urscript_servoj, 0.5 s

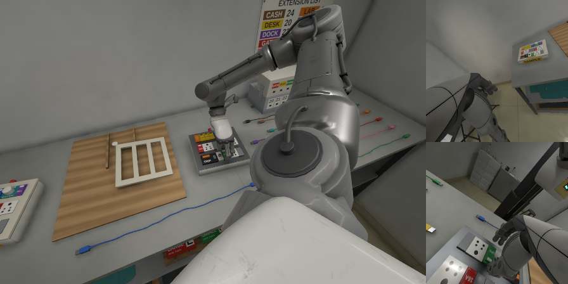R joints 64 94 -92 113 125 -76 -126, 362 -486 86, -1 0 -100, -80 60 1, 46, tips 13 19 134, 26 81 136, 7 81 135, -11 46 60. L joints 35 138 -59 133 103 -19 18, 406 561 310, 0 0 -100, -100 0 0, 104, tips 9 10 133, 25 -112 135, 6 -113 135, -11 -113 131. Torso joints 782. Base. Head -52 46. Camera 103 -64 642, 42 -55 -72, -79 -61 0
servoj([1.1247, 1.6481, -1.6116, 1.9660, 2.1766, -1.3258, -2.2028]) # right
rq_move(141) # right
set_thumb([0.013, 0.019, 0.134]) # right
set_index([0.026, 0.081, 0.136]) # right
set_middle([0.007, 0.081, 0.135]) # right
set_ring([-0.011, 0.046, 0.060]) # right
servoj([0.6187, 2.4009, -1.0360, 2.3160, 1.7974, -0.3402, 0.3167]) # left
rq_move(0) # left
set_thumb([0.009, 0.010, 0.133]) # left
set_index([0.025, -0.112, 0.135]) # left
set_middle([0.006, -0.113, 0.135]) # left
set_ring([-0.011, -0.113, 0.131]) # left
set_torso([0.782])
set_base([0.000, 0.000, 0.0000])
set_head([-0.9163, 0.8012])

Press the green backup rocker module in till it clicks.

servoj([1.0926, 1.6910, -1.6151, 2.0837, 2.1791, -1.2850, -2.1665]) # right
rq_move(69) # right
set_thumb([0.011, 0.005, 0.134]) # right
set_index([0.026, 0.096, 0.136]) # right
set_middle([0.007, 0.097, 0.135]) # right
set_ring([-0.011, 0.044, 0.070]) # right
servoj([0.6174, 2.3995, -1.0347, 2.3152, 1.7955, -0.3406, 0.3187]) # left
set_base([0.000, 0.000, 0.0001])
set_head([-0.9143, 0.8008])
